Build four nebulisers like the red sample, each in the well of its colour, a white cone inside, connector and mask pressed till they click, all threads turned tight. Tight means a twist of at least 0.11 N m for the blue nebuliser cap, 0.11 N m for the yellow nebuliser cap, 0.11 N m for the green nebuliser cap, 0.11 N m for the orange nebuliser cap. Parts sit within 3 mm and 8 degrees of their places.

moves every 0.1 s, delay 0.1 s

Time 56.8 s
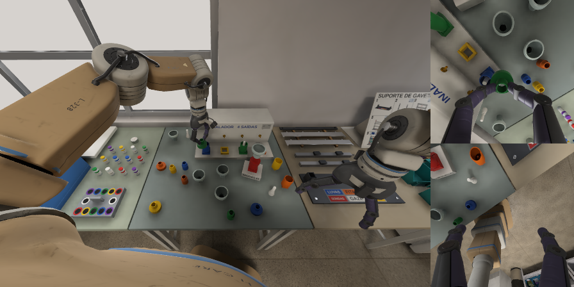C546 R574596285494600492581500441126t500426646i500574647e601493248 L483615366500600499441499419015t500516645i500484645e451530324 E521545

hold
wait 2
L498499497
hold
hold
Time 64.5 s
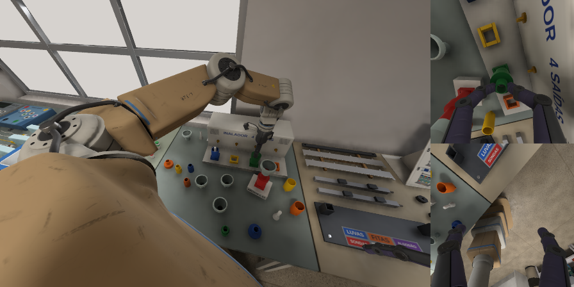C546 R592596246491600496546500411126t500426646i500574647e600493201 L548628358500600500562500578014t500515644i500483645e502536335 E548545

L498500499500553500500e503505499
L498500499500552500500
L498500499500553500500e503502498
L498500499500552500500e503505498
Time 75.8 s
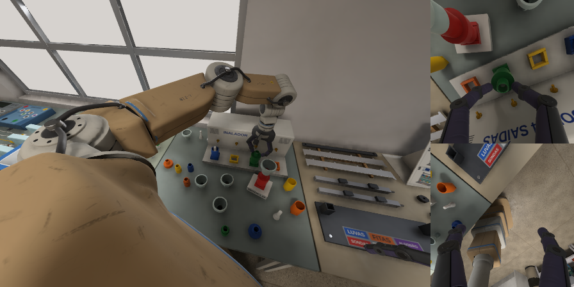C546 R592594246491600496546500411126t500426646i500574647e599493200 L548626358500600500414500551033t500525646i500475646e502540334 E548545

L497498498500500500500t500495500i500504500
hold
Lt500495500i500504500
L498499498t500495500i500504500
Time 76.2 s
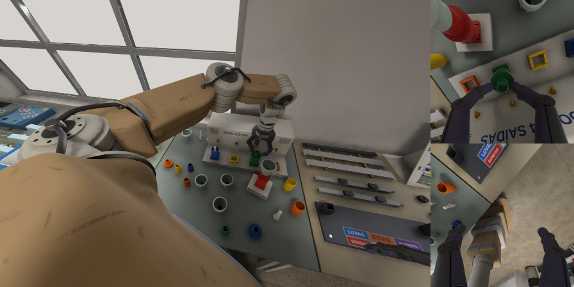C546 R592594246491600496546500411126t500426646i500574647e599493200 L548626358500600500414500551026t500520646i500478646e502540335 E548545

Lt500495500i500504500
Lt500495500i500504500
Lt500499500i500501500
Lt500487495i500518493
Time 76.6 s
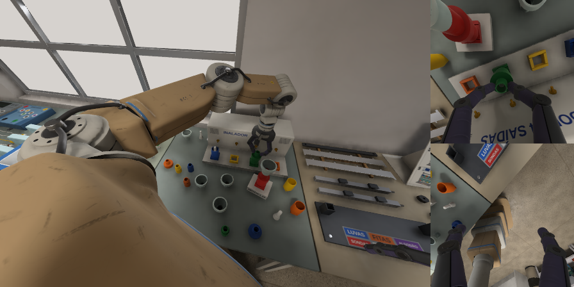C546 R592594246491600496546500411126t500426646i500574647e599493200 L548626358500600500414500551019t500516647i500480647e502540335 E548545

Lt500476487i500535481
Lt500468480i500545470
L498499498500501500500i500544471
L498500498500508500500t500470482
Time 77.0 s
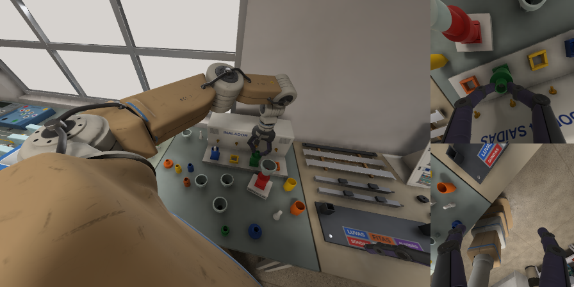C546 R592594246491600496546500411126t500426646i500574647e599493200 L548626358500600500414500551014t500513645i500482646e502541334 E548545

L498502498500517500500i500545471
L498501498500530500500e502495498
L498501498500543500500
L497501498500549500500
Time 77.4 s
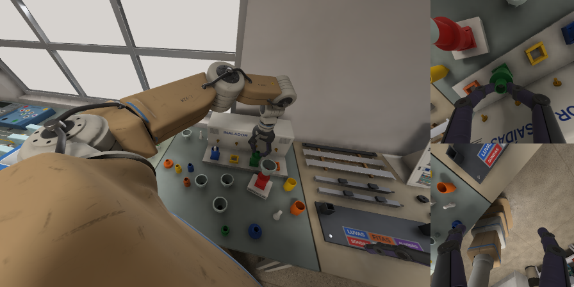C546 R592594246491600496546500411126t500426646i500574647e599493201 L548627358500600500436500577014t500513645i500482646e502538335 E548545

L497501498500551500500
L497501498500551500500e502499499
L498500498500551500500
L498501499500551500500e503503498
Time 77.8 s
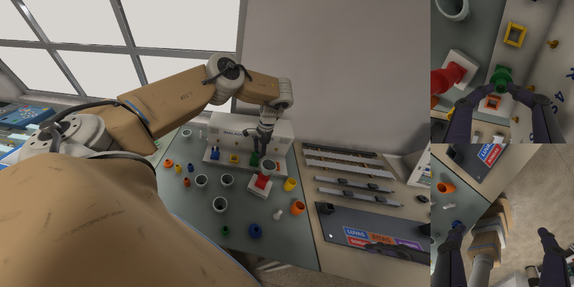C546 R592595246491600496546500411126t500426646i500574647e599493201 L548628358500600500505500600014t500513645i500482646e502536335 E548545

L498500499500550500500
L498500498500550500500e502505497
L498500498501550500500
L498500499501550500500e502503498
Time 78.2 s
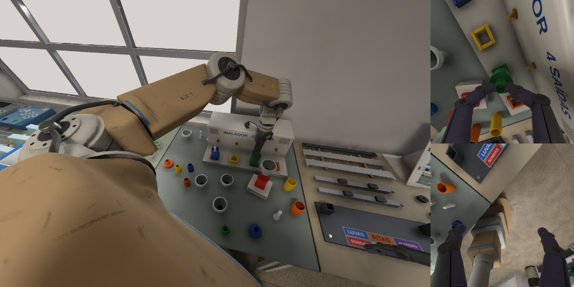C546 R592594246491600496546500411126t500426646i500574647e599493201 L548627358500600500572500570014t500513645i500482646e501535335 E548545

L498500499500550500500
L498500499500550500500e503505498
L498500499500549500500
L498500499500550500500e503504498
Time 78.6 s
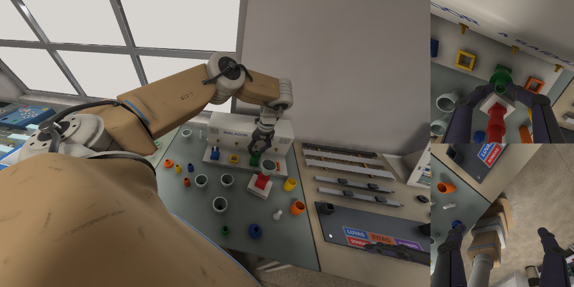C546 R592595246491600496546500411126t500426646i500574647e599493201 L548628358500600500600500503014t500513645i500482646e502536335 E548545

L498500499500551500500
L498500499500550500500e503502498
L498499499500547500500
L498500499500536500500
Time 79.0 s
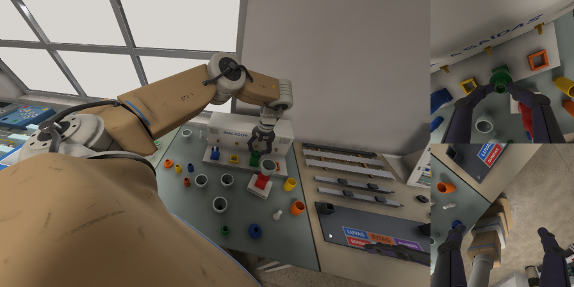C546 R592595246491600496546500411126t500426646i500574647e599493201 L548627358500600500575500434014t500513645i500482646e502535335 E548545

L498500499500524500500
L498499499500512500500
hold
hold
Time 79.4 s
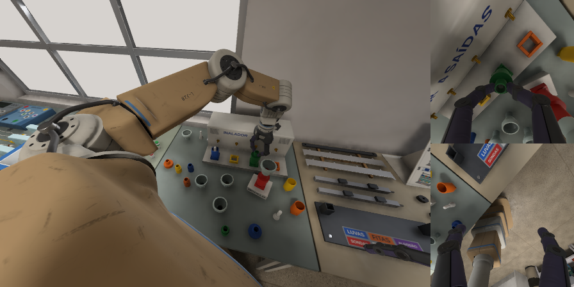C546 R592595246491600496546500411126t500426646i500574647e599493201 L548627358499600500552501414014t500513645i500482646e502534334 E548545

Lt500477488i500536480
Lt500492497i500514495
Lt500501500i500499500
Lt500503500i500497500
Lt500504500i500495500
Lt500508500i500495500
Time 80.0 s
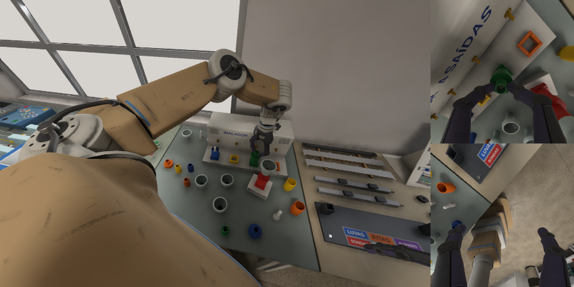C546 R592595246491600496546500411126t500426646i500574647e599493201 L548628358499600500552501414021t500517645i500479646e502534334 E548545

hold
Li500499501
L499497498t500507501i500495501
L499491498t500511500i500490500
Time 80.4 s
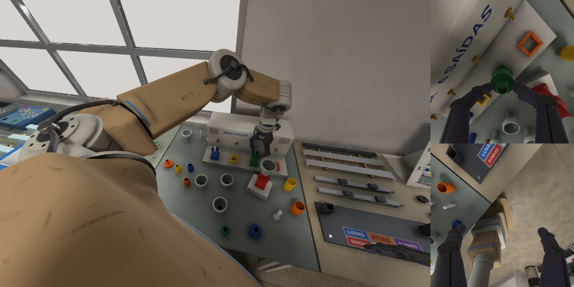C546 R592595246491600496546500411126t500426646i500574647e599493201 L548627358499600500552501414033t500525646i500475647e502534334 E548545

L499484497500498500500i500491500
L502475492499491501500t500506500
L505470486499483502500
L509472480498474502500
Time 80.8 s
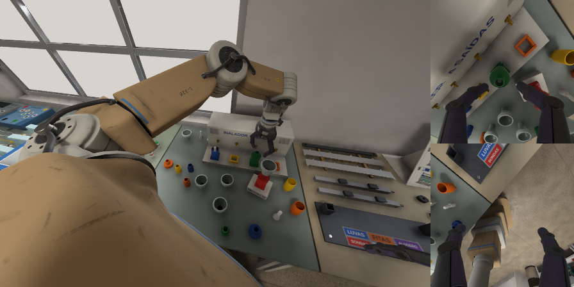C546 R592595246491600496546500411126t500426646i500574647e599493201 L549618355498600499562501422051t500535646i500467647e503529333 E548545

L512475474496466503500
L513478472495462503500
L513479471495462503500e517498479
L512480472495463502500e510493485
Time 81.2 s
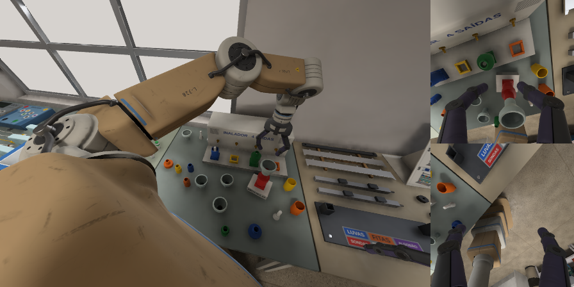C546 R592595246491600495546500411126t500426646i500574647e599493201 L556608344497600491594500466051t500535646i500466647e509527325 E548545

L511481472495463501500e503491493
L511487471494461500500e497492501
L510494472494461500500e493495507
L510502473494462499500e490504513
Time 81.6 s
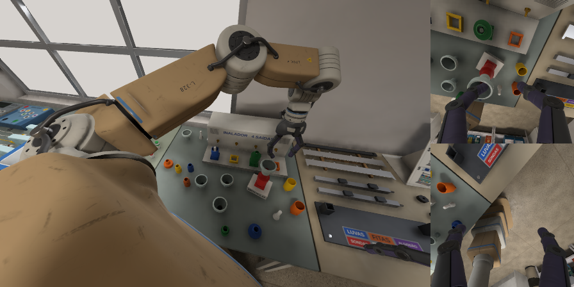C546 R592595246491600496546500411126t500426646i500574647e599493201 L562603332504599483597500522052t500535646i500466647e507523326 E548545

L511508472495462497500
L511515472495462497500
L512520472495461496500
L512524471496460495500
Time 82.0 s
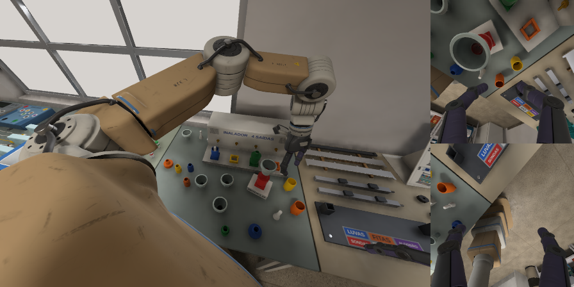C546 R592594246491600496546500411126t500426646i500574647e599493201 L569609320518597483569500572052t500535646i500466647e503531333 E548545

L512525471497461495500
L512525470497462495500
L513525470498462494500
L511523475499466495500
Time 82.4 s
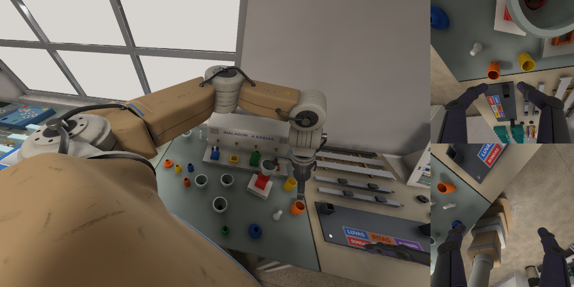C546 R592594246491600496546500411126t500426646i500574647e599493201 L575621308533594494518500598052t500535646i500466647e504544332 E548545

L509521479500473495500
L505518487500483497500
L501516493500492499500
L499510498500497499500
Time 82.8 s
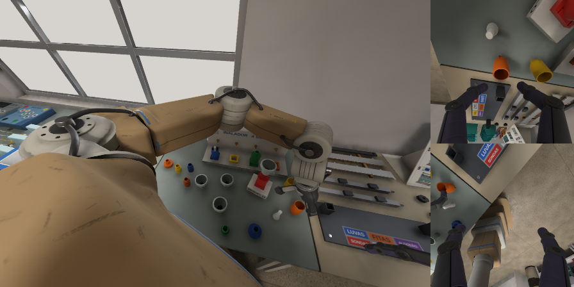C546 R592594246491600496546500411126t500426646i500574647e599493201 L578630302536593504491500600052t500535646i500466647e509551327 E548545

L498505500500499499500
L498502500
hold
hold
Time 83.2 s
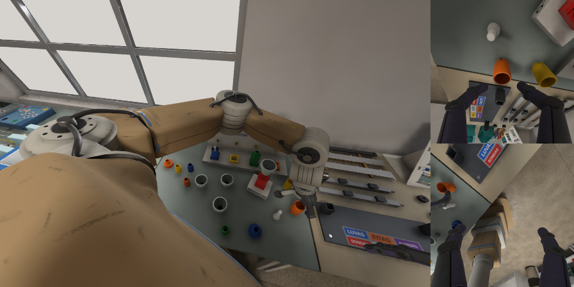C546 R592594246491600496546500411126t500426646i500574647e599493201 L578631302537593504490500599052t500535646i500466647e508552327 E548545

hold
hold
hold
L499498501
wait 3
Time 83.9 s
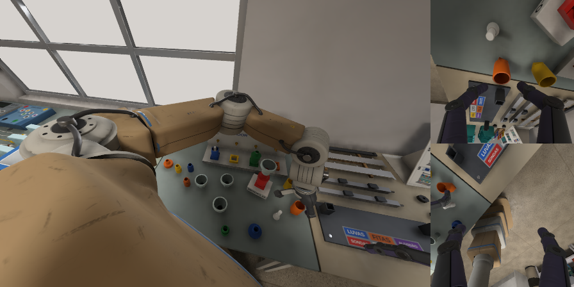C546 R592594246491600496546500411126t500426646i500574647e599493201 L578631302537593504490500599052t500535646i500466647e508552327 E548545

L499502500
L499507501
L499511500
L499512500t500496500i500504500
L499511500t500494499i500509498
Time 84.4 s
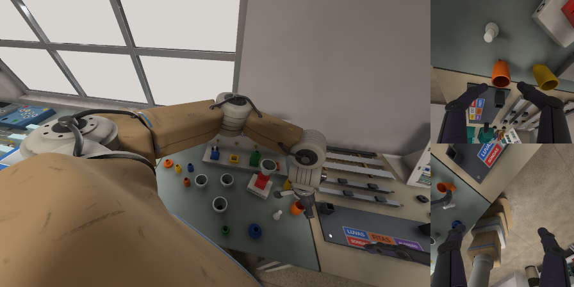C546 R592594246491600496546500411126t500426646i500574647e599493201 L578635302537593504490500599051t500535646i500466647e508555326 E548545

L498508500t500497500i500503500
Lt500493499i500511498
Lt500500501i500498501
L499499499
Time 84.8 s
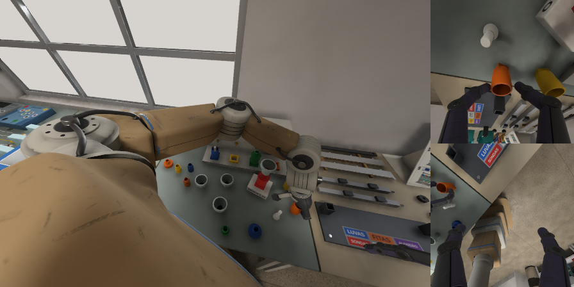C546 R592594246491600496546500411126t500426646i500574647e599493201 L578639302537593504490500599037t500528645i500475646e508557326 E548545

Lt500498500i500503500
Lt500488497i500518495
Lt500480493i500530489
Lt500498500i500502500
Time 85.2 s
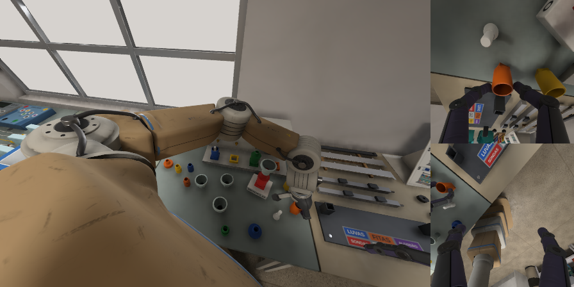C546 R592594246491600496546500411126t500426646i500574647e599493201 L579639302537593504490500599032t500526646i500477646e508557325 E548545

Lt500490497i500513496
Lt500482494i500524491
L498495500t500478492i500529487
L498488500i500530487
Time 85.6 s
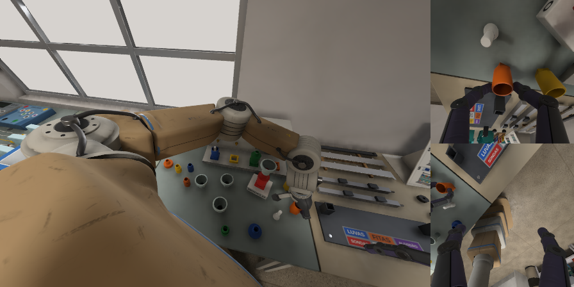C546 R592594246491600496546500411126t500426646i500574647e599493201 L578639302537593504490500599031t500525645i500477646e508556326 E548545

L499476501e500485504
L499464502i500530487e501476505
L497461510500498500500
L495469522500497500500
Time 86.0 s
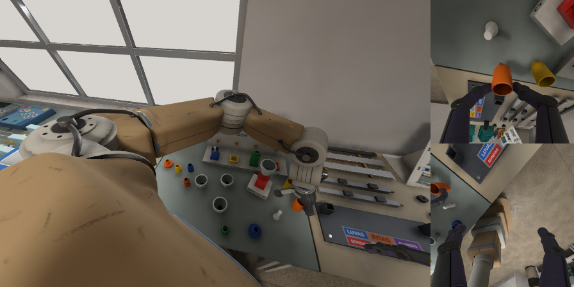C546 R592595246491600496546500411126t500426646i500574647e599493201 L578627303538593504490500599030t500524645i500477646e508548328 E548545

L494479535500496500500
L493489546500495500500
L493494551499494500500
L493496552500493500500
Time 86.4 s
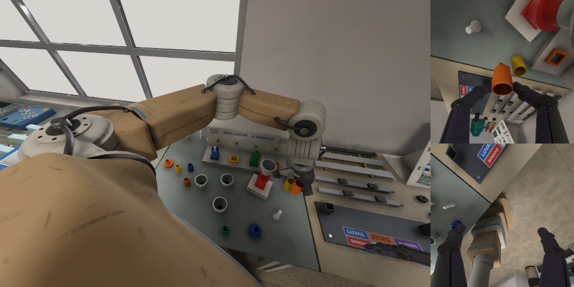C546 R592595246491600496546500411126t500426646i500574647e599493201 L576620320537593507483500599030t500524645i500477646e501544336 E548545

L492498552501493500500
L492500551500493500500
L493503548500494500500
L494507540501495500500
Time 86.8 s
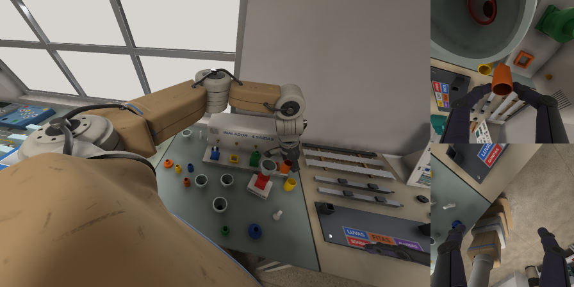C546 R592594246491600496546500411126t500426646i500574647e599493201 L573620342536593510473501596030t500524645i500477646e495544340 E548545

L495510528501496500500
L496512513
L498510503
L499506500
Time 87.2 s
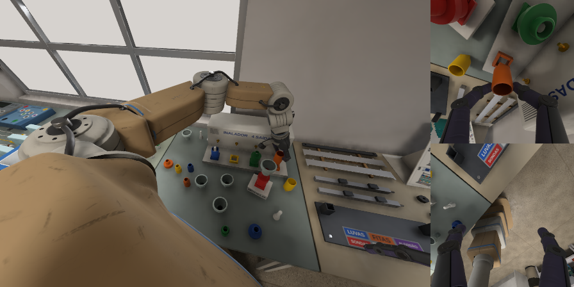C546 R592594246491600496546500411126t500426646i500574647e599493200 L572625353535593511469500595030t500524645i500477646e495547340 E548545

L499503499
hold
hold
hold
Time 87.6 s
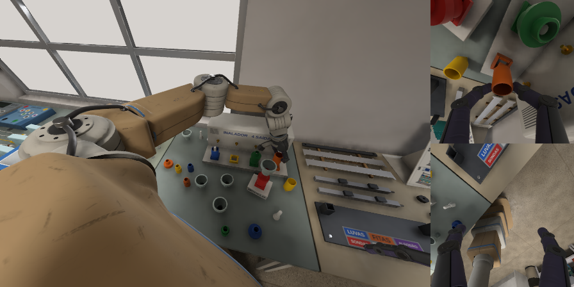C546 R592594246491600496546500411126t500426646i500574647e599493201 L572627353535593512469500595030t500524645i500477646e495548340 E548545

hold
hold
L499498498
L499498497
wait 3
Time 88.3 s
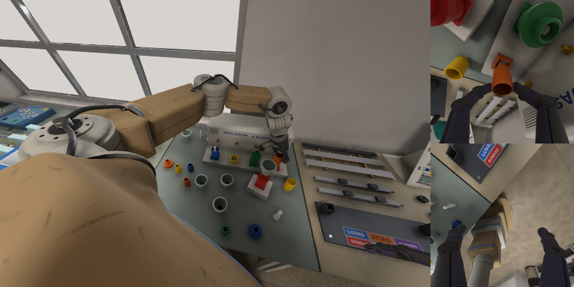C546 R592595246491600496546500411126t500426646i500574647e599493201 L572627353535593512469500595030t500524645i500477646e495548340 E548545

L500502499500498500500
L501506499500497500500
L500507498
L499507499
L499507499
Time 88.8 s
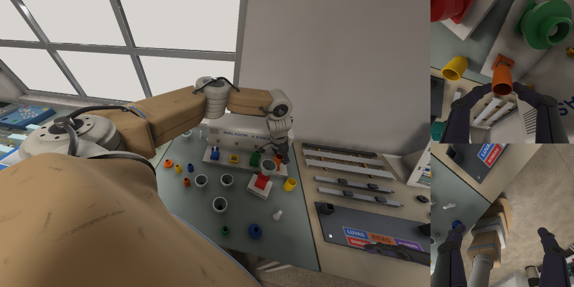C546 R592595246491600496546500411126t500426646i500574647e599493201 L572630353535593513466500594030t500524645i500477646e496550339 E548545

L499507499
L499507499
L499506499
L499503499
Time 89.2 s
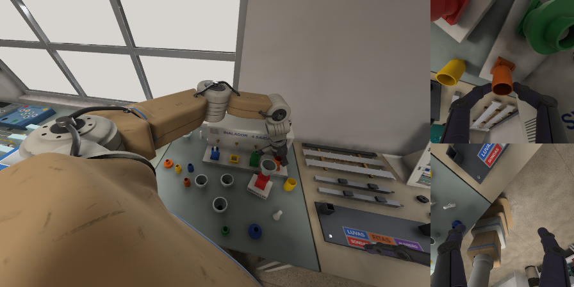C546 R592594246491600496546500411126t500426646i500574647e599493201 L572634353535593513466500594030t500524645i500477646e496552338 E548545

hold
L498499498
hold
hold
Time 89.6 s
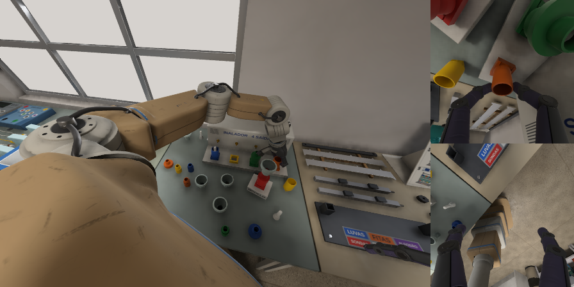C546 R592595246491600496546500411126t500426646i500574647e599493201 L572634353535593513466500594030t500524645i500477646e496552338 E548545

Lt500484495i500523491
Lt500495499i500508498
Lt500501500i500499500
Lt500503500i500497500
Lt500504500i500495500
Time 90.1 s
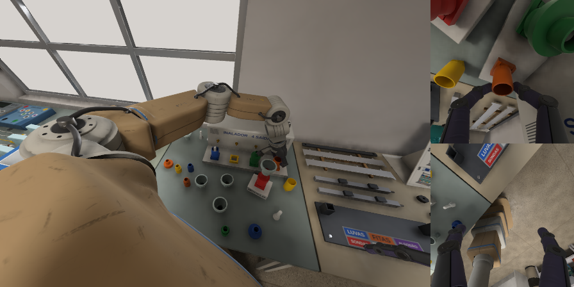C546 R592595246491600496546500411126t500426646i500574647e599493201 L572634353535593513466500594034t500526646i500476646e496552338 E548545

Lt500506500i500493500
hold
Lt500502500
L499497499i500498501
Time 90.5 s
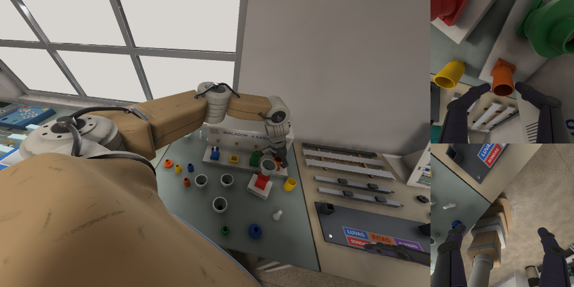C546 R592594246491600496546500411126t500426646i500574647e599493201 L572634352535593513466500594046t500532646i500470646e496552338 E548545

L499491499
L498483498
L496473492
L495466483500501500500e497480505
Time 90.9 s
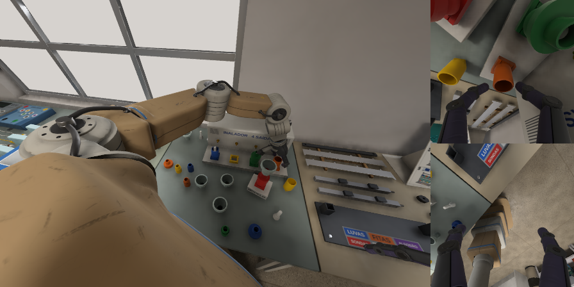C546 R592595246491600496546500411126t500426646i500574647e599493201 L572629352535593513466500594047t500532646i500468647e495548339 E548545

L492468470499502500500e495482505
L489471459499503500500t500495501i500505500e498485503
L488474455500503500500t500491501
L488476452500504500500t500495500i500505500e505484497
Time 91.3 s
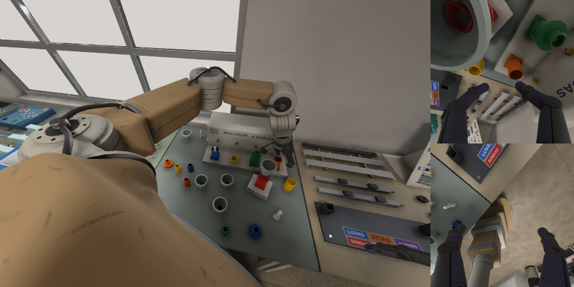C546 R592594246491600495546500411126t500426646i500574647e599493200 L569616338536593512469500595043t500529646i500470647e493541342 E548545

Re501501502 L488478451500504501500t500495500i500505500e508476494
L487484451499504501500i500505500e510471491
L487496452499503501500t500494498i500507498e512479489
L487509453499503501500t500499500i500503500e516495487
